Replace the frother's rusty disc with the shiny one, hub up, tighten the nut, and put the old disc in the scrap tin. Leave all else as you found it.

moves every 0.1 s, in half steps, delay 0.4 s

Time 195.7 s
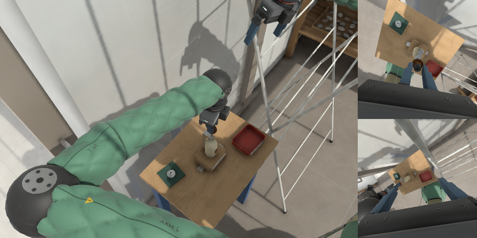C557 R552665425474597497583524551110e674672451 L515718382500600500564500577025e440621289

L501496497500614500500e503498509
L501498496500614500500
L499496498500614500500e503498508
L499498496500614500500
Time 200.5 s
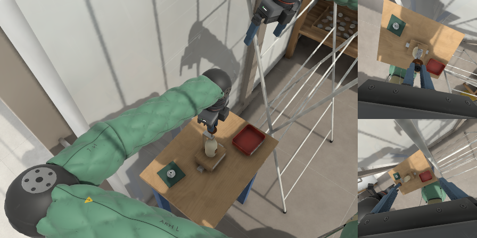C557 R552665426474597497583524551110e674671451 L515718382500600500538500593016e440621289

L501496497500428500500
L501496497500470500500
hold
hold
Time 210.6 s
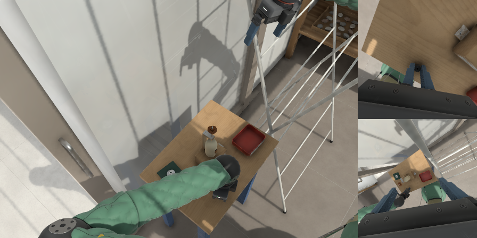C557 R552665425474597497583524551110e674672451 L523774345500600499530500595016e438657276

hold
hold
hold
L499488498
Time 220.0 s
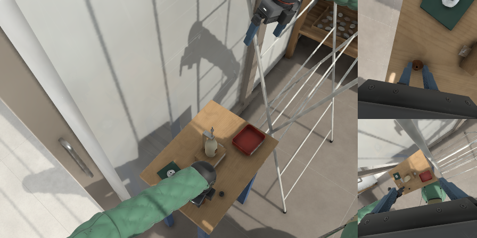C557 R552665425474597497583524551110e674672451 L504772340500600500554500584027e434649260

L423490568e502486529
L428488564e504492528
L436488557e504492528
L455490542
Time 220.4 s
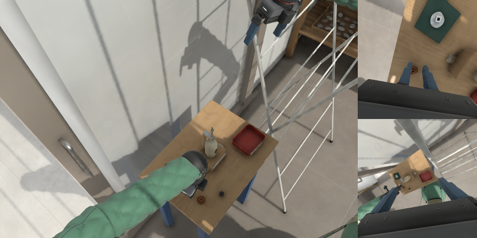C557 R552665425474597497583524551110e674672451 L494766349500600500554500584027e433643262

L471494525
L487494511
hold
hold
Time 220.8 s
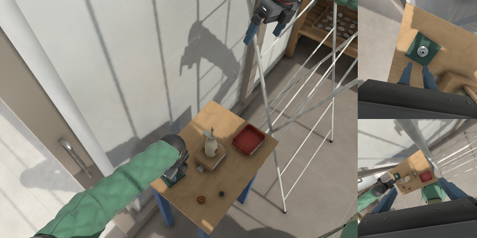C557 R552665425474597497583524551110e674672451 L479765362500600500554500584027e434641266

hold
L500504500
L501510502
L501520502502498499500
L499528504
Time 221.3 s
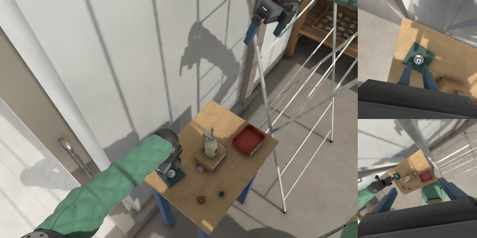C557 R552665425474597497583524551110e674672451 L477764364500600500554500584027e434641267

L499532503
L501530502e507520525
L501522497
L501514497
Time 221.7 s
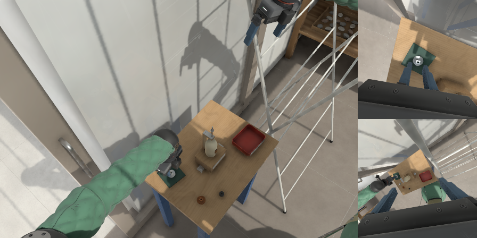C557 R552665425474597497583524551110e674672451 L477767365500600500553500585027e434644268

L501506497
hold
hold
L501498497500500500480
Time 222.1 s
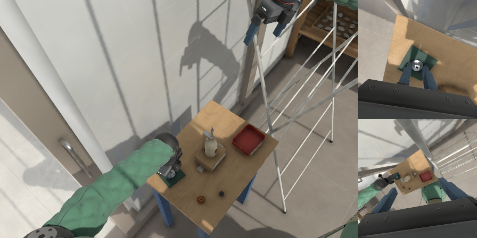C557 R552665425474597497583524551110e674672451 L476774366500600500553500585027e435646270

hold
hold
hold
hold
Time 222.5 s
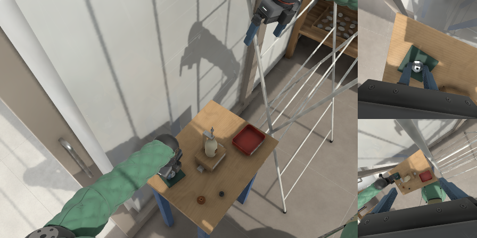C557 R552665425474597497583524551110e674672451 L477774366500600500553500585024e435647270

hold
L502484499
L502466499
L499436498500502500500
L501412497498504501500e495456491
L500392500500504500500e493444488
Re491508499 L502382499500504500500e495442485
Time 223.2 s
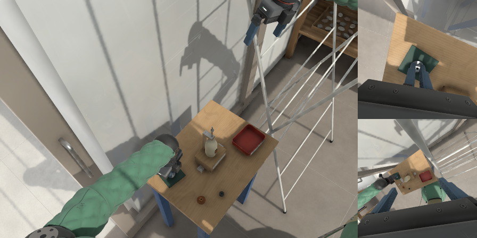C557 R552665425474597497583524551110e674672451 L477773366500600500553500585011e435645269

Re495504498 L501384497500504500500e497448480
L503376501500506500500e500444487
L513386500498506501500e502450493
Re494504500 L524386506498506501500e503452503
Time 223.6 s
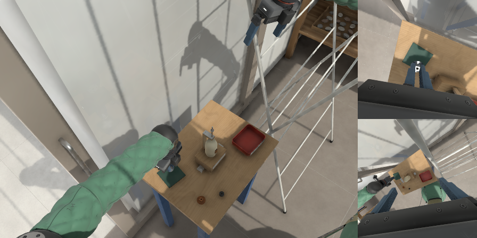C557 R552665425474597497583524551110e673673451 L476755366500600501555499583011e433635264

L545392518500506500500e506454521
L563406526500506500500e510458545
L584432533500506500500e514472567
L596450537500504500500e517484581
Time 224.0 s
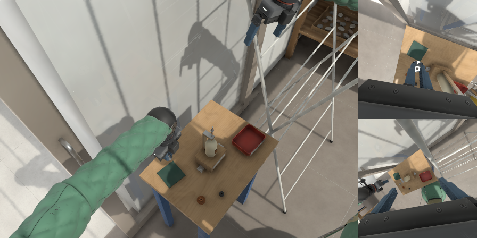C557 R552665425474597497583524551110e673673451 L478731366500600500558500581012e433622259

L604472541499504498500e522492596
L603488539499504498500e525498599
L589498534500504500500e527504592
L571500525e522508573
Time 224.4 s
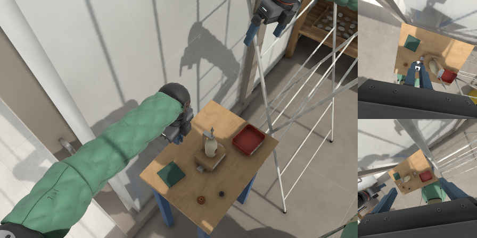C557 R552665425475597497583524551110e674672451 L492714372500600500562500579011e435614270

L541510515502502499500
L518516504
L504514499
hold
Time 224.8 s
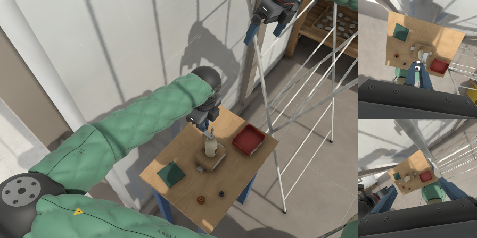C557 R552665426474597496583524551110e674672451 L511712380499600500564501577011e440613287

hold
hold
hold
L501502496
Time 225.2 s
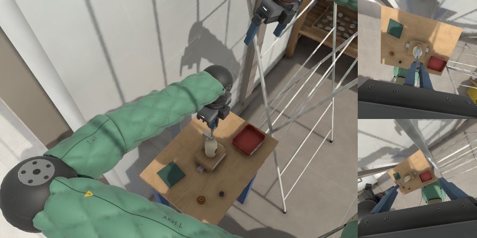C557 R552665425474597497583524551110e673672451 L515715382500600500564500577011e441615290

L499506496
L499510496
L499508496
L501510496
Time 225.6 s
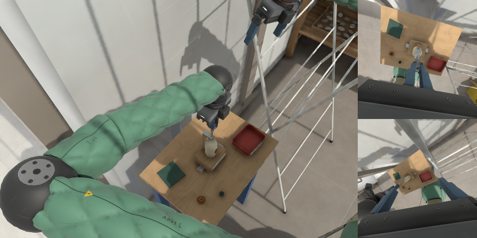C557 R552665426474597497583524551110e674672451 L515714382500600500564500577011e441615290

L501510497
L501510497
L501508497
L501508496
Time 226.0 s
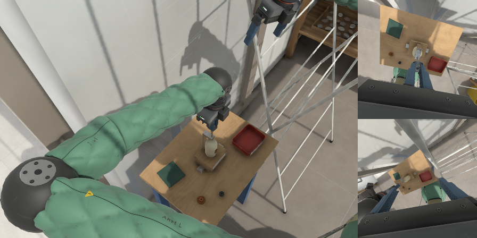C557 R552665425474597497583524551110e674672451 L515717382500600500564500577011e441617290

L499508496
L501510496
L501508497
L501504497
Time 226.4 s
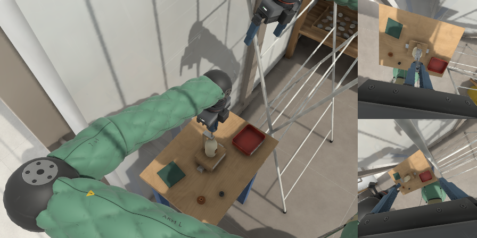C557 R552665426474597497583524551110e674672451 L515719382500600500564500577011e441618291

hold
hold
hold
L501498497500500500516
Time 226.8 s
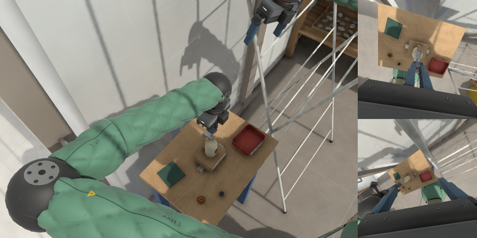C557 R552665425474597497583524551110e674672451 L515721382500600500564500577011e441620291

hold
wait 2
L499492496500500500505e501496504
L499480496
L501466491
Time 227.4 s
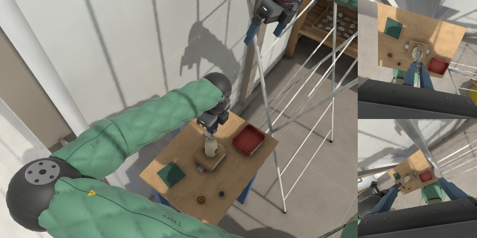C557 R552665425474597497583524551110e674672451 L515722382500600500564500577027e441620291

L504454482
L508460459
L514474433e489490464
L519494410e486498454
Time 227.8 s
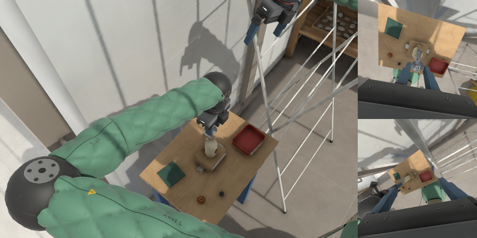C557 R552665426474597497583524551110e674672451 L515719382500600500564500577032e441617290

L520510397e484510449
L522528396e482526449
L521546405e486536462
L516566422e489548474
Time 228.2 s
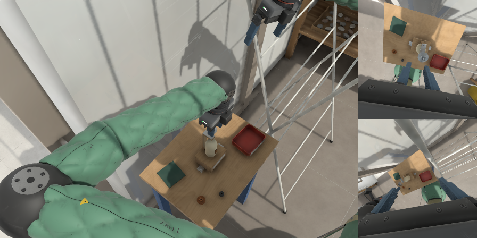C557 R552665425474597497583524551110e674672451 L517713372500600500564500577032e439614282

L512584438e491556486
L508598459e497568503
L506604476e502572516
L502606489e506570523
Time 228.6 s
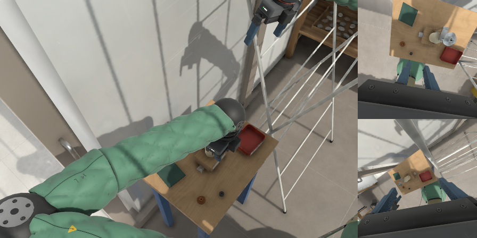C557 R552665425474597497583524551110e674672451 L522720353500600500564500577032e435620273

L502604493e506568521
L501600497e507568521
L501590497e509562520
L501574497e509550518
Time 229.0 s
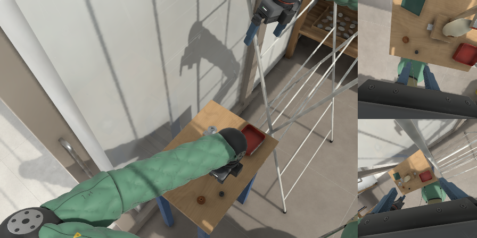C557 R552665425474597497583524551110e673672451 L523741345500600500564500577032e435633275

L499550498
L500524500
L501508497
L501500497
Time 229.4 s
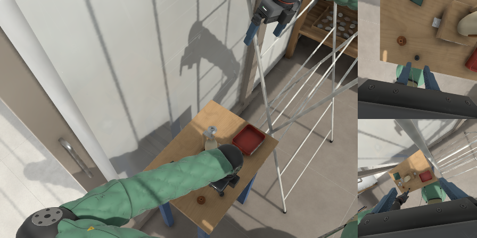C557 R552665425474597497583524551110e674672451 L523761345500600500564500577032e437646278

hold
hold
L501502497500496500500
L501506497500488500500
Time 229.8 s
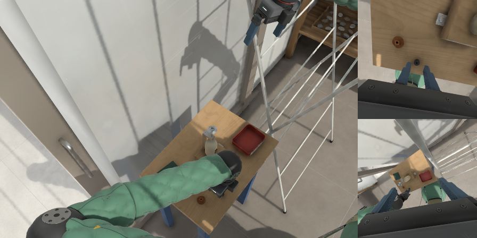C557 R552665425474597497583524551110e674672451 L523767345500600500564500577032e437648279

L501514496500482500500
L499522496500480500500
L499528496500486500500
L499528498e505518509
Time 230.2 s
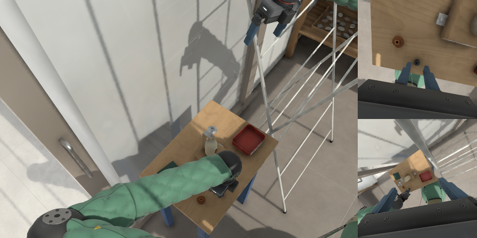C557 R552665425474597497583524551110e674672451 L523768345500600500561500579032e437649278

L501522497
L501514497
L501506497
hold
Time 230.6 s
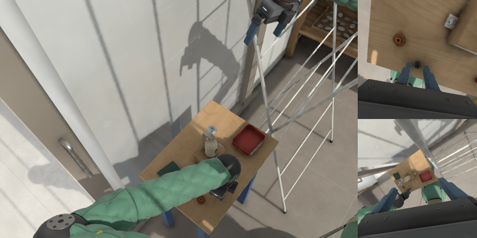C557 R552665425474597497583524551110e674672451 L523773345500600500553500585032e438654278

hold
L499498498500500500468
hold
hold
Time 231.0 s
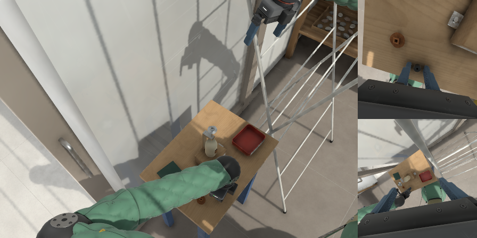C557 R552665425474597497583524551110e674672451 L523775345500600500553500585032e438655278

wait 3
L501484497502496499500
L501468497502492499500
L501442497500484500500e492472490
L501418497500476500500e491460486
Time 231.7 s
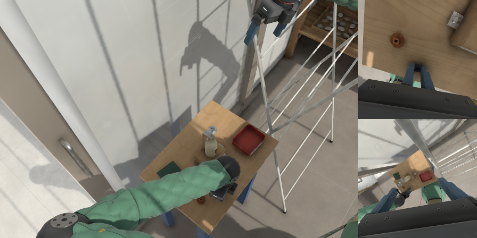C557 R552665425474597497583524551110e674672451 L523775345500600500553500585017e438655278

L501398497500470500500e488450479
L501390497500468500500e489450474
L500382500500466500500e491448476
L500386500498466501500e493450481
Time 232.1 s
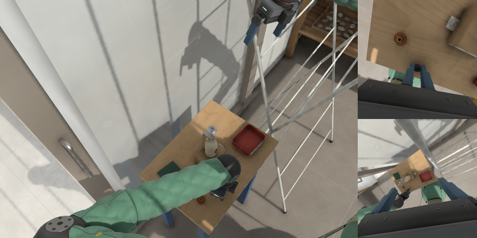C557 R552665425474597497583524551110e674672451 L523767345500600500546500589017e437650275

L500384506498462501500e492446484
L497388516500458500500e497448491
Re496504499 L493396534500456500500e501452504
L489404553500454500500e505456519
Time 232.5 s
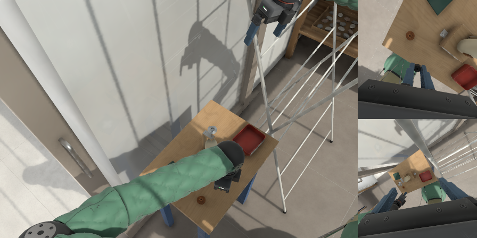C557 R552665425474597497583524551110e674672451 L523745345500600500524500597017e434639269

L485424576500456500500e511466541
L482446592500460500500e513478553
L479466601500464500500e517492564
L480482603500466500500e518502568
